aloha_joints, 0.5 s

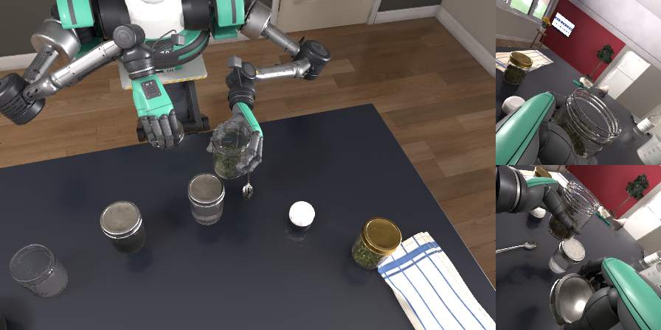R joints 90 34 -56 122 -117 104 -119, 447 -39 184, 0 0 -100, 97 22 0, 81, tips 15 0 125, 21 96 125, 4 97 125, -12 92 121, -27 91 109. L joints 64 51 -51 126 18 -62 136, 582 79 208, 59 -75 -31, -78 -62 -1, 66, tips 16 -4 124, 20 -84 125, 3 -86 125, -13 -88 122, -28 -87 109. Torso joints 224. Camera 1085 -60 887, -56 21 -80, 28 96 6
[1.117, 0.887, -0.886, 2.204, 0.317, -1.090, 2.368, 0.69, 0.016, -0.004, 0.124, 0.020, -0.084, 0.125, 0.003, -0.086, 0.125, -0.013, -0.088, 0.122, -0.028, -0.087, 0.109, 1.571, 0.590, -0.983, 2.124, -2.049, 1.812, -2.070, 0.85, 0.015, 0.000, 0.125, 0.021, 0.096, 0.125, 0.004, 0.097, 0.125, -0.012, 0.092, 0.121, -0.027, 0.091, 0.109, 0.224]

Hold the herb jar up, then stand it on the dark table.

[0.907, 1.166, -0.895, 2.478, 0.380, -0.702, 2.337, 0.53, 0.014, -0.047, 0.117, 0.020, -0.059, 0.121, 0.004, -0.072, 0.122, -0.012, -0.082, 0.121, -0.025, -0.082, 0.110, 1.945, 0.512, -1.141, 1.958, -1.817, 1.806, -1.920, 0.69, 0.015, 0.044, 0.119, 0.020, 0.069, 0.125, 0.005, 0.081, 0.124, -0.012, 0.085, 0.121, -0.027, 0.092, 0.109, 0.224]
